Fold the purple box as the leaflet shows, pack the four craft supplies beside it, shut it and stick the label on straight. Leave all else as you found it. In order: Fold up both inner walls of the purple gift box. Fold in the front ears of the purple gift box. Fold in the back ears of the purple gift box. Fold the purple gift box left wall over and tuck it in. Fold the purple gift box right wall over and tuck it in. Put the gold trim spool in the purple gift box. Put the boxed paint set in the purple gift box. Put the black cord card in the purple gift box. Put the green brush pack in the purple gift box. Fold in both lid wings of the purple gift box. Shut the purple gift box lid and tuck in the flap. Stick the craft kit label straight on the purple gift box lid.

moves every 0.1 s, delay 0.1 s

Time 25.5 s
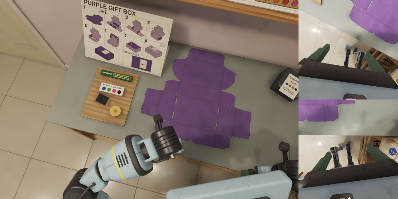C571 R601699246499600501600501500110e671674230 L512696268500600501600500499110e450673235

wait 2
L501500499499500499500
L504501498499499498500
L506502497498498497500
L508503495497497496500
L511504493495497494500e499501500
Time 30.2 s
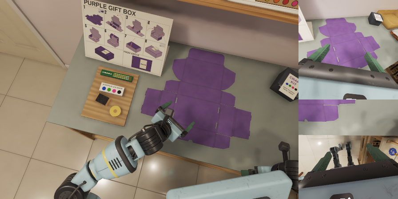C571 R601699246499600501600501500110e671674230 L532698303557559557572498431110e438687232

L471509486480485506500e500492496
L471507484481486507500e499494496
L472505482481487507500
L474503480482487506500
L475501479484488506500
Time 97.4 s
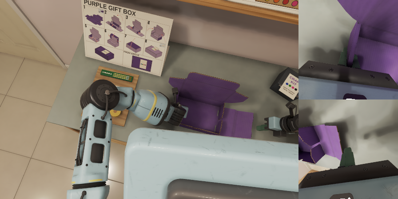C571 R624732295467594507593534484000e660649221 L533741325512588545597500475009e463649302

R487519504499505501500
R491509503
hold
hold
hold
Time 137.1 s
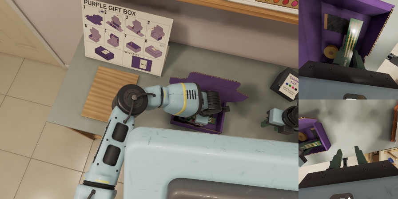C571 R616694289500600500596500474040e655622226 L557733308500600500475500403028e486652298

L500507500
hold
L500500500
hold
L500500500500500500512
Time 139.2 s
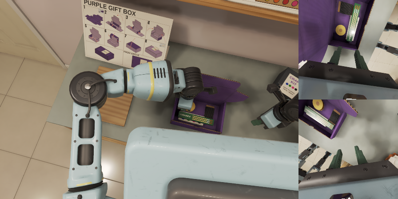C571 R605692296491599505581504559040e653624231 L535700315509600498475500403040e456634301

R489498517503469502500 L467481525498500496500
R491498524503470502500 L478483534498500496500
R497498537503475502500e481506524 L495489541
R502498546502481501500e475506528 L510495542500500499500
R504498541501488501500e476506525 L514499534
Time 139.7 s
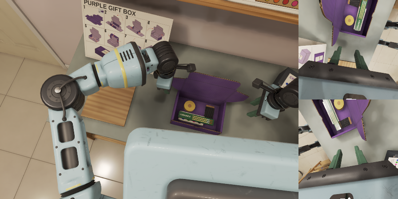C571 R599691308485599505538501593040e647628239 L521690331516599495474500403040e444633299

R503499529501493501500 L510500524
R502498515 L506498512
hold
R500500500
hold
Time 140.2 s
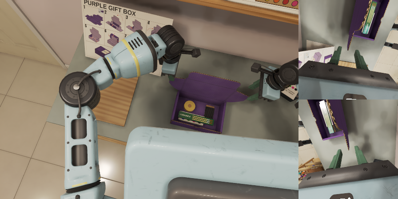C571 R601690322483598504525501597040e638630248 L526689342516599495474500403040e453634301

R500502500501500500490 L500503500500500499489
R498510500501501500500 L501511499
R496520499500503499500 L502520497e501507501
R496523499 L503523497e503507501
R497520501500501500500 L503519499
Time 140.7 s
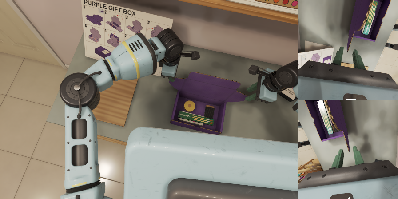C571 R600695321483599505527500596030e638632248 L526694341517598495474500403029e453636301

R498512501 L502512500
hold
hold
hold
hold
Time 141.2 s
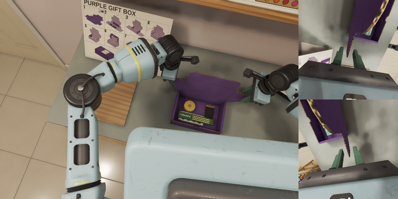C571 R599700322484599505528500596030e638635249 L527699341517598496474500403029e454638301

hold
R500500500500500500470 L500500500500500500470
hold
hold
hold
hold
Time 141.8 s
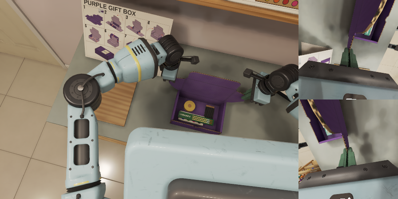C571 R599700322484599505528500596002e638635249 L527699341517598496474500403002e454638301

hold
R500500499500502500500 L500500499500498500500
R499500498500506500500 L499500498500494500500
R499500496500511500500 L499500496500488500500
R498500493500517500500 L499500493500482500500
R496500491500523500500e507491493 L500500490500476500500
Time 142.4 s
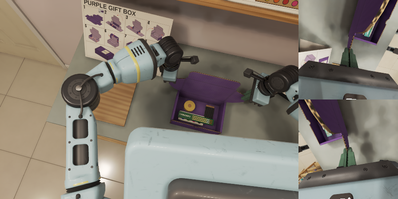C571 R598700321484599506537500593002e639634248 L527699340518598497484500401002e452638301

R494500490500528500500e505489494 L500500488500471501500e493491498
R492500490501531500500e504489494 L502500487500469500500e495489498
R490500490501532500500e502489496 L503500487500468500500
R489502491502532500500e500490498 L504501486501468500500
R488501492502532500500e497489500 L506500486502468500500
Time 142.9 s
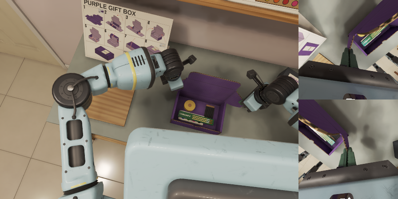C571 R595700315490598515578499562002e642629244 L528699334517598508536501407002e448634300

R488501493503531501500 L507500487501468499500
R488502494504530500500 L508502488502469498500
R488503494505528500500 L508503488503470497500
R488503494506526501500 L508503489504473496500
R489504494508524501500 L507503489506475496500e509496501
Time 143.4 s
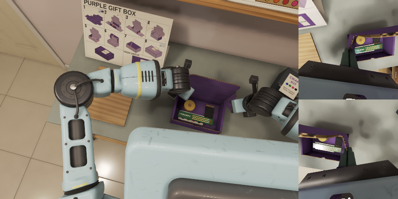C571 R588701312500597525599497510002e639624246 L531700327512597522582503443002e451631300

R489505493510522501500e493494504 L506505488508477495500e509496501
R491508491514518500500 L504507487511482494500
R493511489517514498500 L501510486515487493500
R494515487520509497500 L499514485518492493500
R496517486521504496500 L497516486520496493500
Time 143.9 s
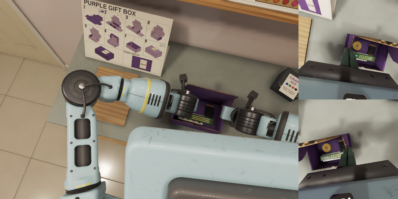C571 R583704307512589544596500473002e636623248 L534704320511589545597500476002e455631300

R497519486522501495500 L497517487521498494500
R498520488522500494500 L497518489522499494500e516525502
R497520490521500494500e494545509 L497519490521499494500e519527501
R497520492521500495500e498557503 L498518492521500494500e520531500
R498520492519500496500e499558498 L499518493519500495500e520532499
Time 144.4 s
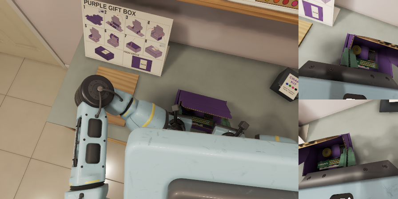C571 R580714301520562575596503472002e634638252 L533713313519562576598497478002e462643302

R499518494517500496500e497550496 L500516495517500495500e516533497
R499514496513500497500e496539494 L500512497513500496500e508530495
R499510498509500498500e498526494 L499508498509500498500e502523496
R500502500500500500500e505511493 L500500501501500500500e495506499
R501493501490500502500e513494492 L501491503490499503500e488487503
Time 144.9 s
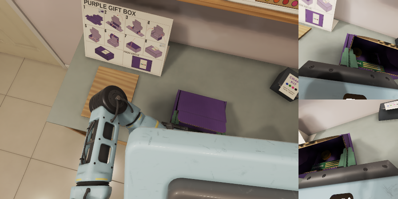C571 R580721298524537590596505472002e633662250 L532721311523537590597496477002e468658300

R502485503483500504500e515478494 L501483505483499504500e482473504
R502483505481500505500e514471495 L501482506481500505500e481469503
R502487505485500504500e510477497 L501486505485500504500e486476502
R501494502 L501492502
hold
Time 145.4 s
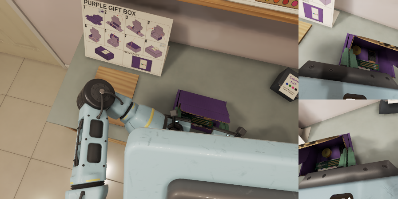C571 R580715300521561577596503471002e640652247 L533714313519561577598497478002e460647301

hold
hold
R500500501
R500500501500501500518 L500500501500500500540
L500500500500500500540
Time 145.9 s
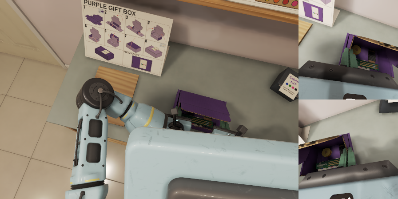C571 R580714300521562576596503471003e640651247 L533713313519562576598497478003e460647302

R500500500500500500500 L500500500500500500540
L500500500500500500540
L500500500500499500539
hold
hold
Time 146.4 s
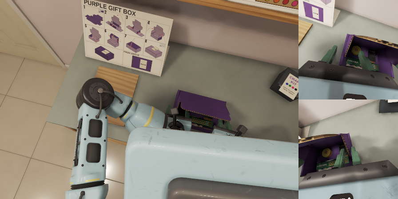C571 R581714300521562576596503471020e640651247 L533713313518562576598497479075e460647302

hold
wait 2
R499499498 L499499498
R498495492 L497494490501501500500
R498492486501499501500 L492488484500502500500
R509491483497496503500 L478486489494507505500e473478497
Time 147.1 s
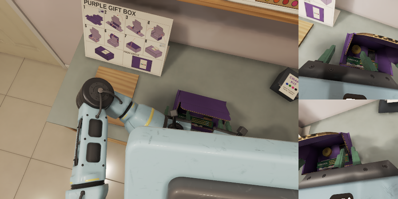C571 R580713298521562576596503471020e640651247 L532712310519562576597497478078e460647302

R521492484492493506500 L466487499487512511500e451463492
R528495490488490509500 L465485505484515514500
R530500497486489512500 L472482507485518514500
R526504512486490515500e525480461 L486474510489521514500
R518508525487492516500e510484482 L499468511493522513500
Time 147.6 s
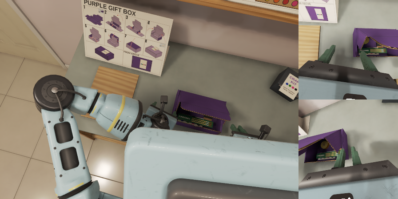C571 R592711293498576565598515485020e657642228 L516702311521581555587509452078e437630296

R512508531489494515500e500487499 L505469511495520512500
R508508530491496514500e495490508 L505472510497518510500
R506508528491496513500e493498512 L505475508497517509500
R506507528492496512500e494509511 L505474508497516509500
R506507528492497512500e494522511 L505475508498516509500
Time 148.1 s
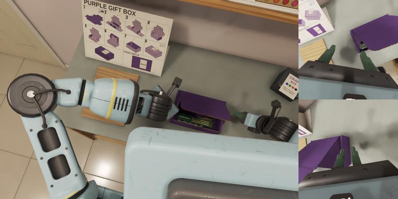C571 R598715309471583548592538490020e657637227 L519686316521589540562520424078e434613291

R506508527492496512500e493532511 L505476508498516509500
R505508528491495513500e488536515 L508476506498518509500
R503509530490495514500 L512476505498519510500
R496510529491496514500 L520479502499519510500
R487512525491497514500 L530486496501519509500
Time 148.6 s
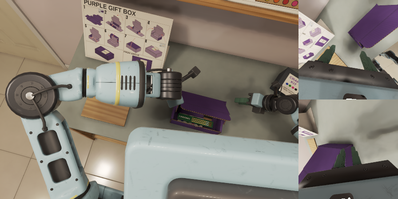C571 R600719325448580530581558488020e651653236 L524673319516594531529525408078e439606289

R478514521491498513500 L537492491502519507500e538492505
R469514514493499512500 L543496487503518506500e542493504
R463514508494500510500 L547500485504517505500e547496503
R462515505494500508500 L549502483504516504500e548498501
R466513505495500507500 L546501484504515504500e544500499
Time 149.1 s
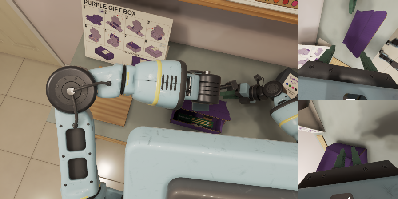C571 R585727333430569517566572481020e632666249 L546670313514594530493531405078e461602292

R474509504497500506500 L536500488503512503500e534501498
R483507502498500504500 L524501492502508502500e521501498
L511500496501504500500
R498501500 L503501499
hold
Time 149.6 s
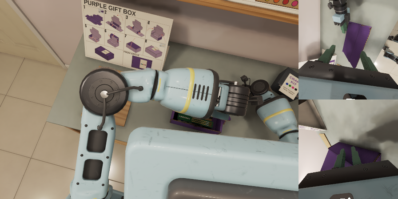C571 R575731335424564514560577478020e621671254 L560671308515594531477534409078e477603291

R500500500 L500500500500500500500
L499503499501500500500
R500500498500501500500 L498513497505501499500
R499500497 L498520495508501498500
R499501496 L499521496507501498500
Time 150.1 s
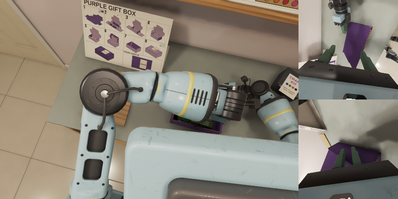C571 R575731334424564514560576477020e622671254 L560674307517592536476539411078e477603291

R498500496 L500517500504501499500
R499500497 L500514501503500499500
R499500497500501500500 L500510499503500499500e503499499
L499510494505500498500
L498512492508500498500
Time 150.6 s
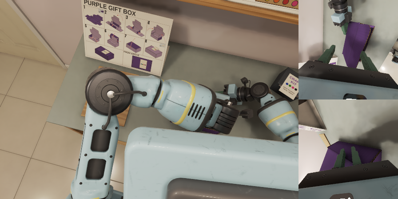C571 R574730333425564516560576477020e625671252 L559681306519588542477546414078e478604291

L498514492508500498500
L498516494507500498500
L499517496507500498500
L500519497506500498500
L501522500
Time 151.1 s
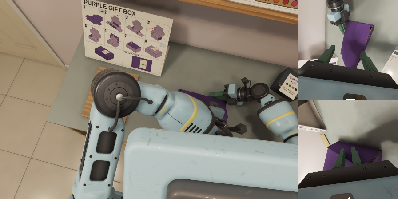C571 R574730333425564516560576477020e625671252 L558688300521583552477556420079e482604290

L501523503e511513503
L502524506499499500500e508513504
L503523508495499501500
L503523509492500502500
L502521510489500502500
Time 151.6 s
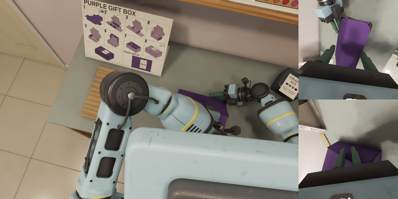C571 R574730333425564516560576477020e626671252 L558700300519586547477551417078e486611293

L502520512487500503500
L503519513487500504500
L504517514486500504500
L504515514485500504500
L503514513484500504500
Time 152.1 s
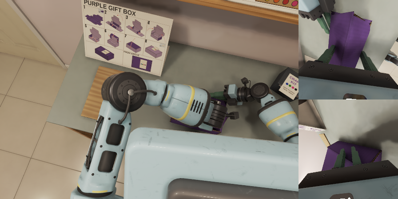C571 R574730333425564516560576477020e626671252 L560710306513597523474525407078e484621297

L502512511484500503500e504524504
L502512508486500503500e505521502
L501514506490500503500e507520501
L500515502498500501500e504510500
L499514499504500498500
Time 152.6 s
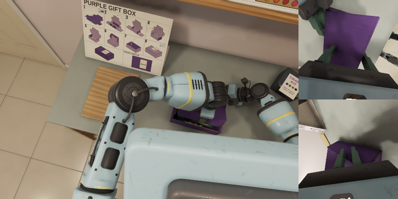C571 R574730332425564516560576477020e626671252 L561716310507600500473502404078e486633298

L499514496507500497500
L498514494506500498500
L498513492501500500500
L498512492497500501500
L498508494496500501500
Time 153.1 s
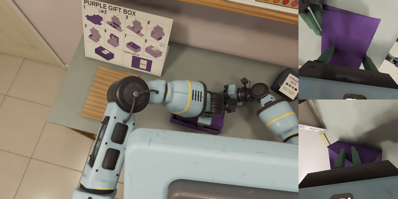C571 R574731332425564515560576477020e625671252 L560721308510599510474513404080e486632298

hold
L499505497
hold
L500500500500500500500
hold
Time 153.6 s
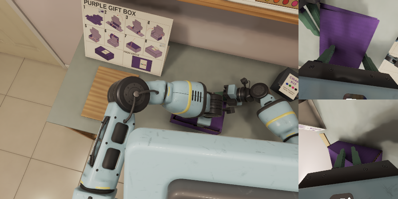C571 R574731332425564515560576477020e625671252 L560721307510599510473512404080e486632298

hold
hold
L500500500500500500500
hold
hold
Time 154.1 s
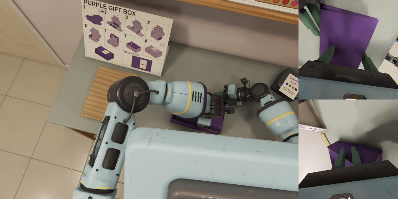C571 R574731332425564515560576477020e625671252 L560721307510599510473513405079e486632298

hold
R508490501500500500520 L500503499498499500531
R517480501 L499505498496499500500
R525472500500499498500
R528470497501497494500 L499503499498500501500
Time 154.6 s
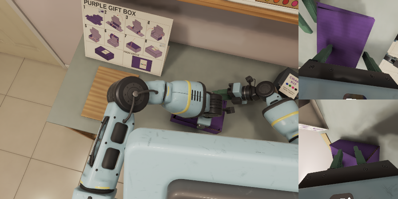C571 R579725332425564515561576477040e628669251 L560721306510599508474510404102e486633298

R530473491504494487500 L499499496495501502500
R530480483507492481500e530466486 L499497493491502502500
R529484479508490478500 L499502494493502502500
R528486479508490477500 L499508497497501501500
R528488481507490476500 L499512498
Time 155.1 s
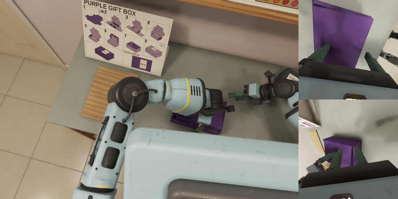C571 R595712325446583515583555494040e642653245 L559721305507600499471501404110e486635299

R529488483507490476500 L500511499
R529490486508490477500e512473487 L500508499
R530493489508490477500e509476489 L500502500
R532495494508489476500e506481492 L500488500
R532498497507490476500e504485493 L500474501499499500500
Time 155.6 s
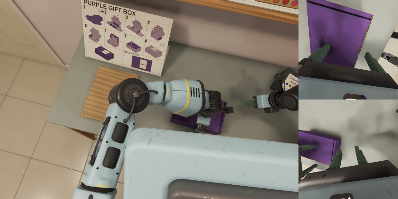C571 R611707317484596523598512517040e650638237 L559724304507600499471500404110e486637299

R533500500507490477500e502487495 L498466504499492500500
R534503503508490477500e502492496 L495467508499483501500
R534506506508490477500 L493477511498477501500
R534506509508490477500 L493486513498474501500e494488499
R535506510508490476500 L492491514498472501500e495490499
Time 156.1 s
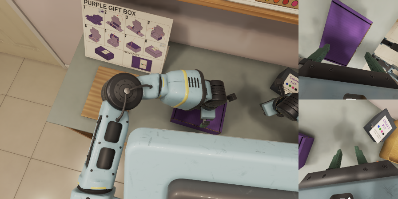C571 R629709319520590538588466533040e652633234 L557709308507600498498498400110e482629299

R534507510508490476500 L493493513498472500500e494493500
R534507509508490476500e504515497 L492494513498472501500e494495500
R534505510509490476500e505519495 L492493514498472501500e495494500
R533505510509490477500e505519495 L493493513498472501500
R532506509508490477500e505523494 L492494513498473501500
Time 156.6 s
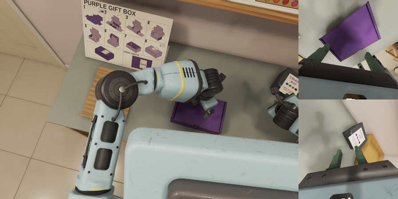C571 R648712324547567557556427539040e653637233 L553705316507600498550495414110e479624298

R528504508507492480500 L492493513499473501500
R522502506506493484500 L492493513499472501500
R512502503504496490500 L492495512498474501500
R504501501 L494495511499479500500
L497497506499488500500e499496499
